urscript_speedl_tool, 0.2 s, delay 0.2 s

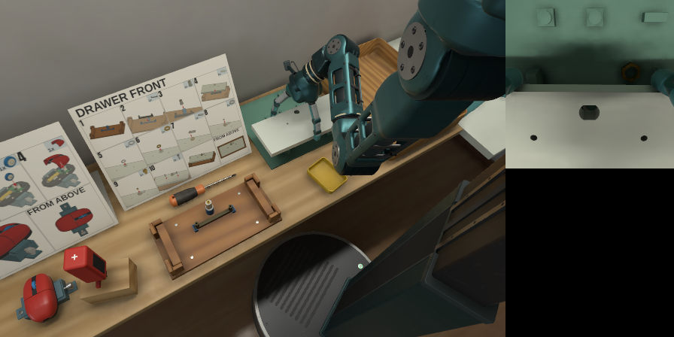R 157 744 655, 0 100 0, 100 0 -2, 142, tips 0 -74 154, 60 35 156, -82 47 147. Base. Camera 831, 2 85 53, 100 -3 0

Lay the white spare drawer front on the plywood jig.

speedl(in_tool([-0.138, -0.112, -0.095, 0.00, 0.00, 0.00]), a=5)
rq_move(36)
set_thumb([0.000, 0.000, 0.000])
set_index([0.005, 0.005, 0.000])
set_middle([0.000, 0.000, 0.000])
set_base([0.000, 0.000, 0.00])
